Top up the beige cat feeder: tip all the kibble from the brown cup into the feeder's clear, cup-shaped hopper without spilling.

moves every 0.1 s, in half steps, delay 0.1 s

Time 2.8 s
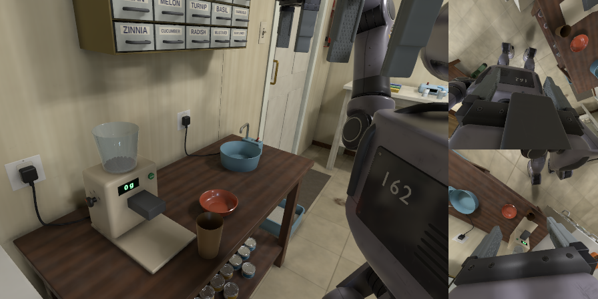C525 R539509402500600500515500401094e594489433 L542509330500600500486500599094e583483278

hold
R498502499500502500500
R492506494502506499500e490500501
R484514488502512499500e482500501
R474524482502518499500e473500501
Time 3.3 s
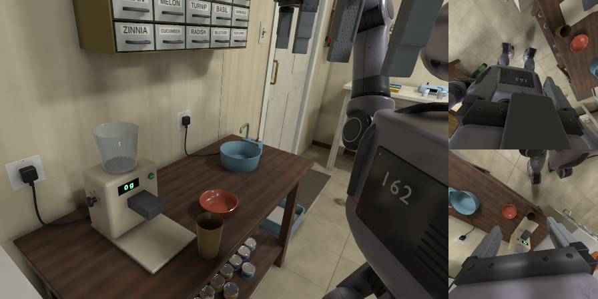C525 R537511400500600501510501401094e592489433 L542508330500600500486500599094e583483278

R467534480502526499500e466502504
R463542479502532499500e460506507
R462550482500536500500e458512514
R463556488499538502500e460520522
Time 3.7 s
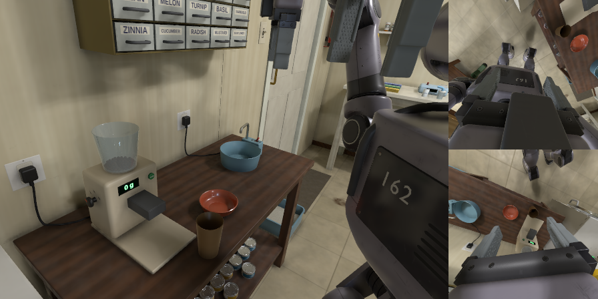C525 R528521396501600502483502401094e583491435 L542509330500600500486500599094e583482278

R467558493495536504500e466526528
R470560496493536504500e479524527
R471562502491536505500
R476562505489534505500
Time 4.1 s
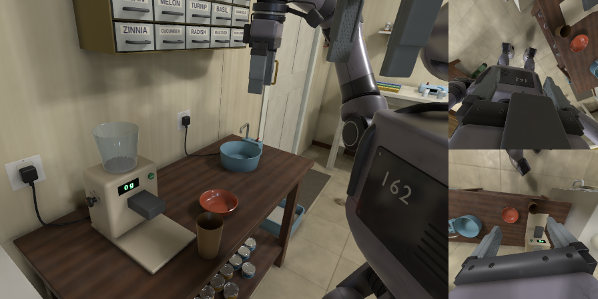C525 R522533395498600498460497409094e578495440 L542509330500600500486500599094e583482278

R479564508490534507500
R480564510488534508500
R482564511486534508500
R485564513483532507500
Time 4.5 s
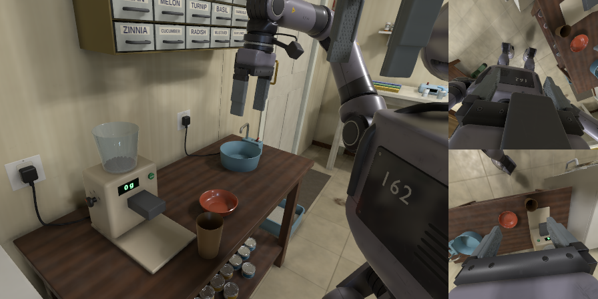C525 R517549398490599488435485425094e579502447 L542509330500600500486500599094e583482278

R487562514483532507500
R489564513484532509500e518542534
R491562513482530509500e523546535
R492560515479530508500
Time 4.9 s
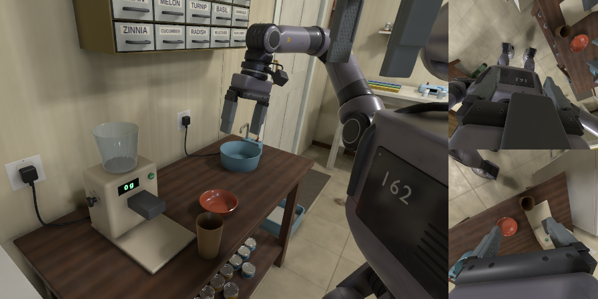C525 R515562400482596479422473443094e583512455 L542509330500600500486500599094e583482278

R494560514479530508500
R495560512479528508500
R496558509479528506500e534532515
R498556509479528506500e538510504
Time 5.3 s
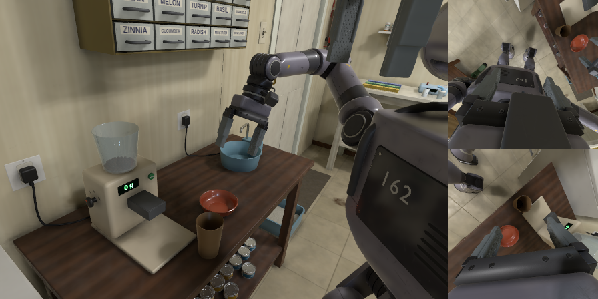C525 R513575403470590469414461467094e589523461 L542509330500600500486500599094e583482278

R499556511479528506500
R499554511477528507500
R500552508476526505500
R502552506476526505500
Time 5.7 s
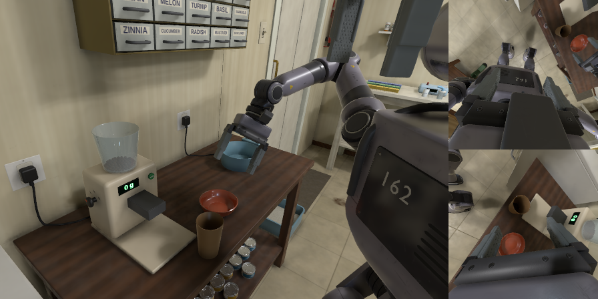C525 R513587405459582461412453493094e596523461 L542509330500600500486500599094e583483278

R501550504474528505500
R501548504474528505500
R502546501474526503500
R504544499474524503500
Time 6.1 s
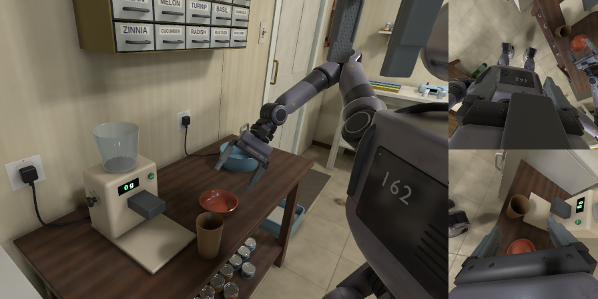C525 R513598406447572455415451521094e597523461 L542509330500600500486500599094e583483278

R503544497473524501500
R505542495473526501500
R505540495473526501500
R504540493473524499500
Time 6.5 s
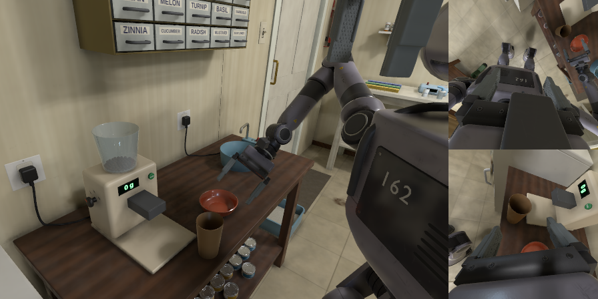C525 R514608405438562452422457546094e591524462 L542509330500600500486500599094e583483278

R504538493473524499500
R505538488473524499500
R504536486473524499500
R506534486472522498500
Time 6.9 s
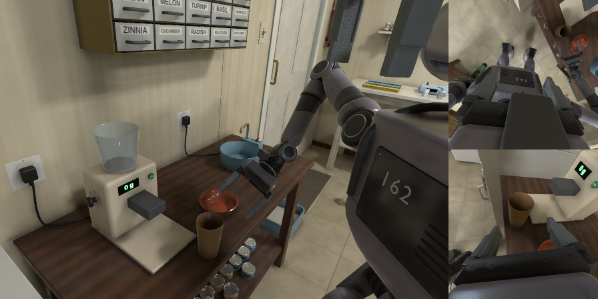C525 R515617402428550453434472570094e586534465 L542509330500600500486500599094e583483278

R506530486474520497500
R504526486478518496500
R504522486480518497500
R506522486480516497500
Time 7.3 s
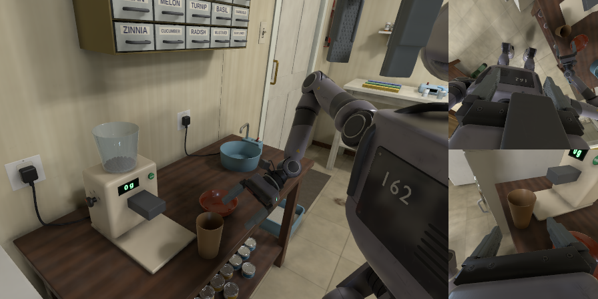C525 R516622399423545455443485581094e581543466 L542509330500600500486500599094e583483278

R506520484480514495500
R504518484482514495500
R503516489487512498500
R502512491491508498500
